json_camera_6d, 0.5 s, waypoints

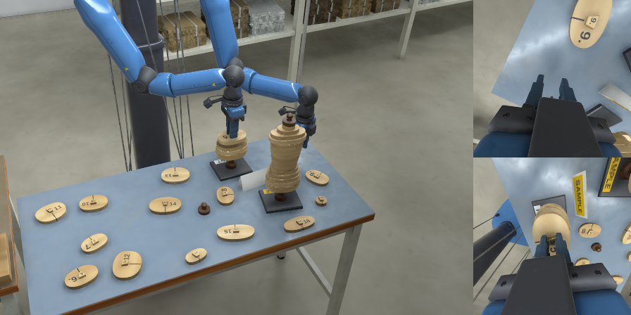R -16 -88 1733, -3 79 61, 40 57 -72, 17. L 242 -39 1846, -3 79 62, -64 46 -62, 34. Base. Camera 1166, 3 -79 -62
{"right": {"position": [-0.016, -0.088, 1.733], "rotation": [0.916, -0.226, 0.331, 0.400, 0.572, -0.716], "gripper": 0.017}, "left": {"position": [0.242, -0.039, 1.846], "rotation": [0.770, 0.411, -0.488, -0.637, 0.462, -0.617], "gripper": 0.034}, "base": [0.000, 0.000, 0.000]}

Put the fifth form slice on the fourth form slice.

{"right": {"position": [-0.017, -0.079, 1.740], "rotation": [0.916, -0.226, 0.331, 0.400, 0.572, -0.716], "gripper": 0.000}, "left": {"position": [0.242, -0.040, 1.846], "rotation": [0.774, 0.408, -0.484, -0.632, 0.464, -0.621], "gripper": 0.034}, "base": [0.000, 0.000, 0.000]}
